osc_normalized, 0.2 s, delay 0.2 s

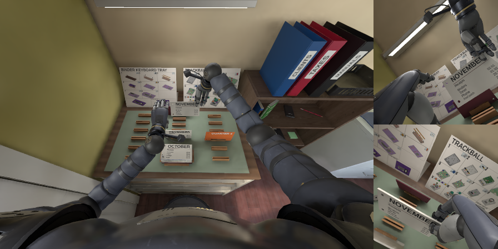R 628 -56 213, -33 18 -93, 94 -1 -34, 0, tips 15 38 124, 21 53 125, 4 53 125, -12 47 122, -27 49 109. L 546 106 216, 69 -1 -73, -73 1 -69, 96, tips 15 19 119, 20 -109 123, 4 -113 122, -12 -114 118, -28 -111 97. Base. Head 0 54. Camera 123 0 716, 58 0 -81, 0 -100 0

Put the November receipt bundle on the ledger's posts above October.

[-0.029, -0.032, 0.011, 0.001, 0.062, -0.001, 1.00, 0.000, 0.000, 0.000, 0.000, 0.000, 0.000, 0.000, 0.000, 0.000, 0.000, 0.000, 0.000, 0.000, 0.000, 0.000, -0.026, -0.245, 0.013, -0.004, -0.164, 0.001, -1.00, 0.000, 0.000, 0.000, 0.000, 0.000, 0.000, 0.000, 0.000, 0.000, 0.000, 0.000, 0.000, 0.000, 0.000, 0.000, 0.000, 0.000, 0.000, 0.000, 0.000]
